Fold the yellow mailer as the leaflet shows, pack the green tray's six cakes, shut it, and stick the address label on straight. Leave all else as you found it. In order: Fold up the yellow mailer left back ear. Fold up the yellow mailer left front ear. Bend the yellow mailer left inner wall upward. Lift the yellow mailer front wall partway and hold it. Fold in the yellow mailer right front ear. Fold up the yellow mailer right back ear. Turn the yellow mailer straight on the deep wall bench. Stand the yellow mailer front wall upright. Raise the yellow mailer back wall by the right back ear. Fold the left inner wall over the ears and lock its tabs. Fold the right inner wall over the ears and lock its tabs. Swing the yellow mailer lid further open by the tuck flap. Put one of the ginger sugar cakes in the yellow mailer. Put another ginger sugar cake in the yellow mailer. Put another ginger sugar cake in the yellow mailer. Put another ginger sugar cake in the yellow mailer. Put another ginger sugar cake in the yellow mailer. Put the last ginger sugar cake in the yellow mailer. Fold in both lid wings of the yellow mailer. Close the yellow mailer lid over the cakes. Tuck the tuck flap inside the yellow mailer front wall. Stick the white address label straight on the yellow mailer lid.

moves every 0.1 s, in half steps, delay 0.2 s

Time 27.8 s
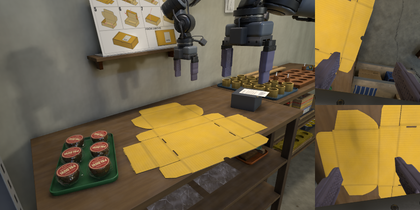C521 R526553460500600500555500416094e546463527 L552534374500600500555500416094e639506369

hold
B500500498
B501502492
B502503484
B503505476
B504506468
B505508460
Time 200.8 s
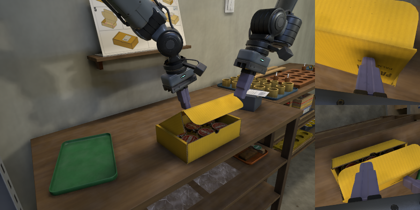C521 R557554392467594488422466448000e618519471 L519562399522597514418526449000e460456340

R496548519 L509508492499498498500
R488540519 L503510493
R487538520 L503514493
R491532515 L503516493
R495526510 L503516493
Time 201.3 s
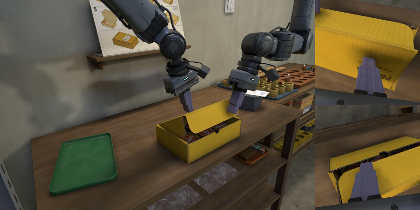C521 R555569398467594488423466446000e640522460 L520564398522597514419526447000e461457340

R497520507 L503516493
R498518501 L503516493
R501520497 L504516495
R504518491 L502518496
R511504484 L502518496
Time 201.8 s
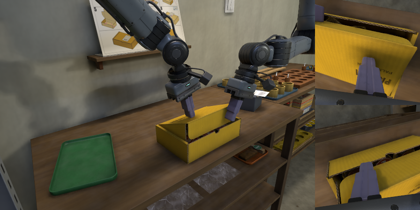C521 R554576399467594488423466446000e646522455 L522568396522597514419526447000e461459340

R519490478 L502518496
R524478485 L502524496
R525470491 L502528496e499512513
R527466497 L501530497e499514517
R527466497 L499528498
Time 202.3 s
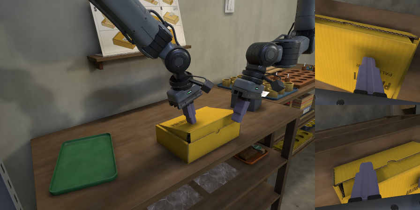C521 R559574395467594488423466447000e644522457 L522574395522597514419526447000e461462341

R527468497 L500524500
R524470497 L500518500
R515482498 L500514500
L500512500
R502500499
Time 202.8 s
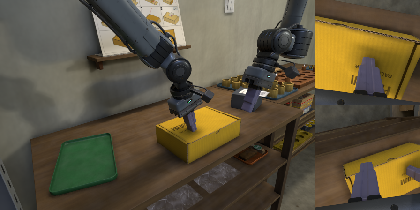C521 R566566394467593488423466446000e634521469 L523580394522597514419526447000e461465344

hold
hold
hold
R503498501
hold
hold
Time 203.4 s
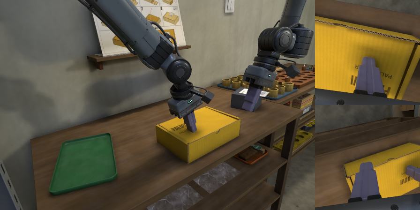C521 R566565394467594488423466446000e632521470 L523580394522597514419526447000e461465344

hold
R512496542493504511530e572488533 L500466500500500500540
R523492582484510524500e657466555 L499424498500500500540
R534488604481514531500e687436565 L496412479503498498540
R535486605481514533500e656410579 L483426442506496494540
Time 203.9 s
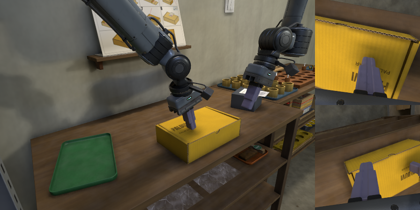C521 R567565400461591485424460450000e638520473 L522575394522597514419526447000e461464343

R531486603479514534500 L471444412505496490540
R532486607476514534500 L467456403507496489540
R534484611476514534500 L470464399509496487540
R534484611478516533500 L469466397509496487535e588410419
R531484610478516533500 L466466396509494487500e587418436
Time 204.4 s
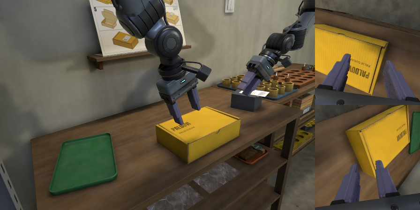C521 R576561430434571476435430471030e676496495 L516558375528594520423535446066e473440316

R533484609479514534500 L464466397507494489500
R534484611479514534500 L467466398507496489500
R532484612479516534500 L466466401509496487500
R534484611479516534500 L475476430506496491500
R534482611481514533500 L489490471
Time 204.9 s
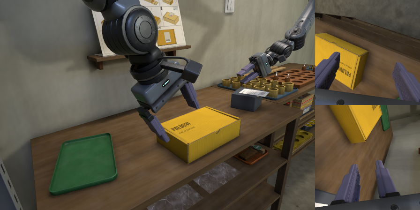C521 R586557460413543475457410496030e690472503 L507549346537588529430547446094e495419301

R526486578486510523500
R510494531495504510500
hold
hold
hold
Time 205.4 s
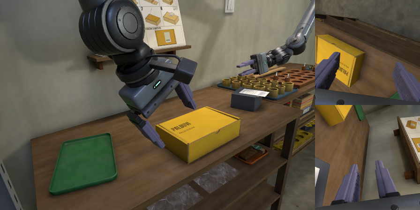C521 R592553480405522479476403510030e692468502 L505547340539586531432550446094e498414300

hold
hold
R499502498
hold
hold
hold
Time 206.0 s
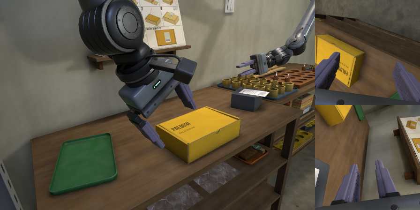C521 R591554479405521479476403510030e692468502 L505547340539587531432550446094e498414300

B497500494
B489500480
R501500497 B480500462
B473500448
B468500439
B467500437
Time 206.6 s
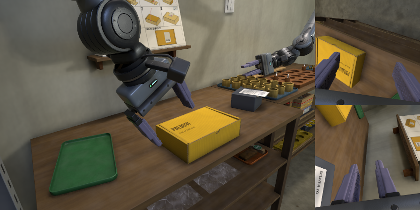C521 R598554476403521485477403511030e701468493 L504547342541587529429550450094e495414303

B469500441
B474500450
B482500465
B492500483
hold
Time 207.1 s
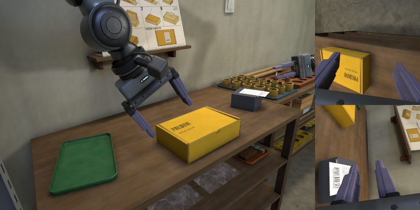C521 R623554460402522505479403516030e728468453 L503547348546586520421550466094e485414313

hold
hold
hold
hold
R499548503
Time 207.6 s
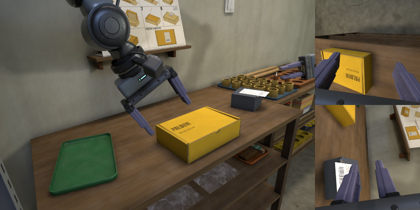C521 R627554456403521509480403517030e730468447 L503547350547587518419550469094e484414314

R496596505
R485610510
R478600518
R485562514
R496520505499500498500
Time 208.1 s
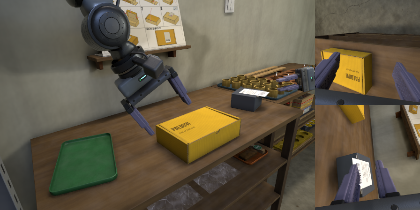C521 R626567457403521509481403517030e724482446 L503547350547587518419550469094e484414314

R503502501
hold
R497500502
R482500516
R469502529
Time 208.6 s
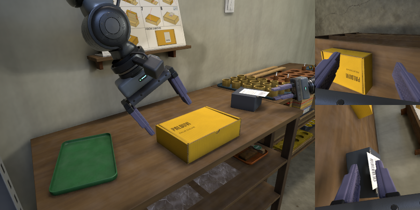C521 R624578459403521509480403517030e719488445 L503547350547587518419550469094e484414314

R467504530
R477504519
R489502509
hold
hold
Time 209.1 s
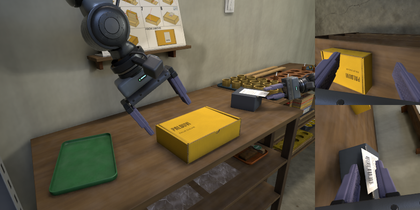C521 R617578465403521509480403517030e716491447 L502547350547587518419550469094e484414314

R500498500500498500470
hold
hold
hold
hold
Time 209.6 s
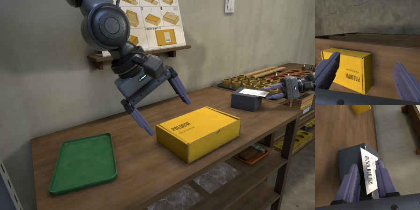C521 R617578465403522508480403517030e716491448 L503547350547587518419550469094e484414314

hold
R502508499499502498500
R500498500e503494508
R500484500
R500460500
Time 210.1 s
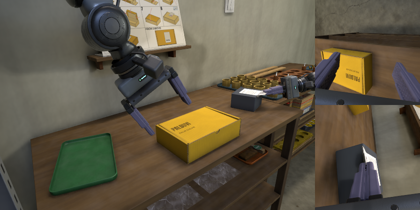C521 R617577465402520508482403516000e716491448 L503547350547587518419550469094e484415314

R497444499
R487430491
R472426478500502500500
R446452456500506500500
R424486439498508501500
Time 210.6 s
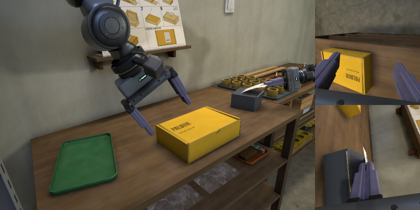C521 R616566465403521509480403517000e721482450 L503547350547586518419550469094e484414314

R413502432498508501500e465556489
R414504434500508500500e457560487
R416502437500508500500
R414504434500508500500
R414504434500508500500
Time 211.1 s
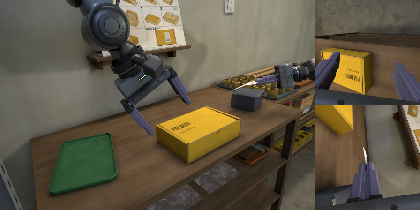C521 R596560449403521515482403518000e716491447 L503547350547587518419550469094e484414314

R415504435500508500500
R416506434500508500500e433562457
R416508434500508500500e426558454
R415508435500508500500e424554446
R415508435500508500500e421548438
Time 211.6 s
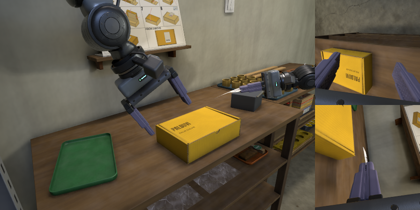C521 R573561431405521523484403520000e701509436 L503547350547587518419550469094e484414314

R415508433500508500500e418540433
R415510433501508497500e414532431
R416510434499508498500e410524429
R422506440500508500500e415516433
R453504463e447506457
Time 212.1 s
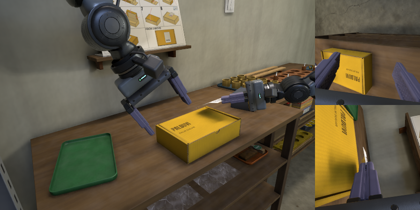C521 R550564412407521530485403521000e678521419 L503547350547587518419550469094e484414314

R485502488
hold
hold
hold
hold
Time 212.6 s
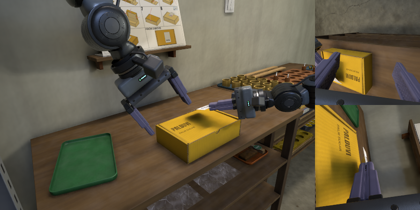C521 R539565404408521533486403521000e666523409 L503547350547586518419550469094e484414314

R497504502500498500500
R492510505
R492516503
R499522498
R504526495
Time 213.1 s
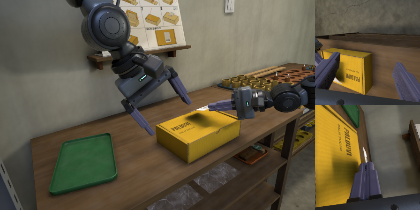C521 R538566405408521533486403521000e666523410 L503547350547587518419550469094e484414314

R504526495
R504524495
R505524492
R505522492
R503518493500498500513
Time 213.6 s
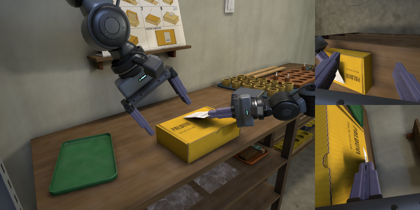C521 R538572404408521532486403521000e664523407 L503547350547587518419550469094e484414314

R502512496
hold
hold
hold
hold
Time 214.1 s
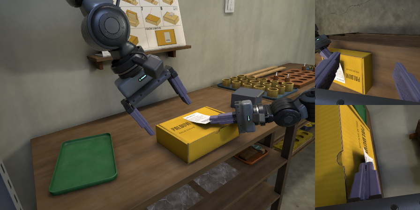C521 R539576402407521532485403521000e663523406 L503547350547587518419550469094e484414314

R502500499
R508500490
R515500479
R522496467
R522494467e511498488
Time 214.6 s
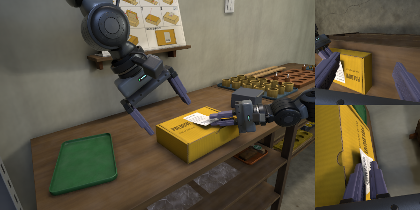C521 R540576402407521532485403521013e663523406 L502547350547587518419550469094e484414314

R513494480
hold
hold
hold
R484494520500500481487
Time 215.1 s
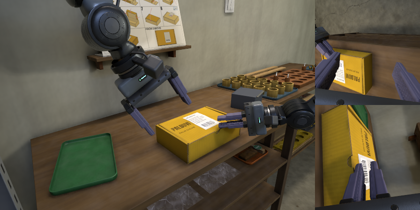C521 R544575396407521532485403521013e666522403 L503547350547587518419550469094e484414314

R470488538501498464500
R464486548504496457500
R468490546502496458500
R461498555498498466500e463504531
R453508567495498473500e452504537
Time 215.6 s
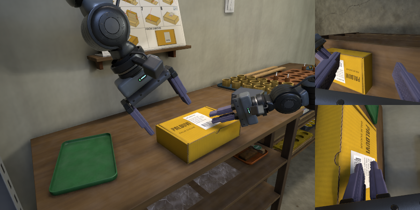C521 R540574401412536531469407520013e665523408 L503547350547587518419550469094e484414314

R448514575491500475500e447500536
R454518569491500478500
R472516541494500487500
R492516514
R502516499
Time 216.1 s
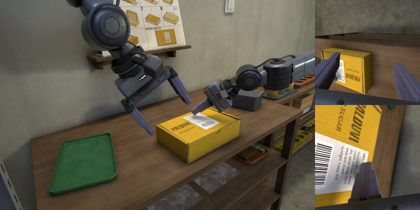C521 R527575418426561528443421522000e652523416 L503547350547587518419550469094e484414314

R502512499
R500498500
R504490495
R513492480
R520502468
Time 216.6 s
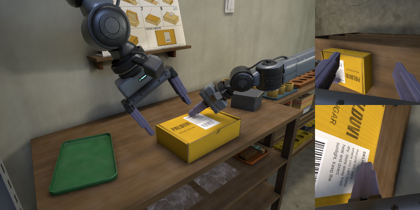C521 R525578421428564527440423523000e651523416 L503547350547587518419550469094e484414314

R515510474
R505510492
R500498500e500500507
R502490496
R513494483
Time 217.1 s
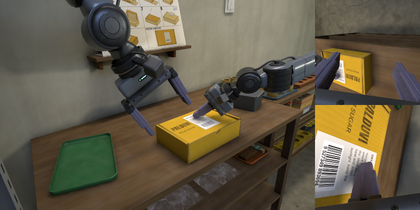C521 R528578417428564527440423523000e653523414 L503547350547587518419550469094e484414314

R520502468
R516510476
R505510492
R500500500
R502490496
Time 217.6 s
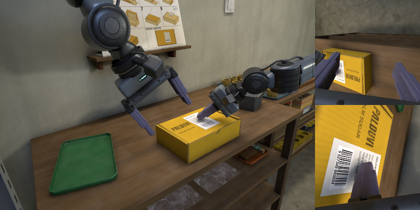C521 R532578412428564527440423523000e655523412 L503547350547586518419550469094e484414314

R512492481
R520502468
R516510476e506500494
R505510492
R499498503
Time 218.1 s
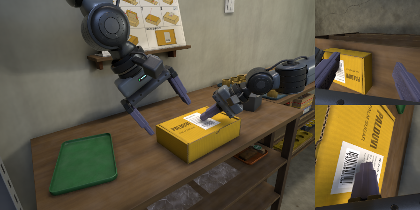C521 R534578408428564527440423523000e657523410 L503547350547587518419550469094e484414314

R502490496
R512494481
R520504468
R517510478
R506510491
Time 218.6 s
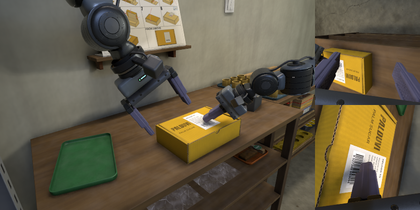C521 R535577406428564527440423523000e658523409 L503547350547587518419550469094e484414314

R500500500
R499488498
hold
R502496499
hold
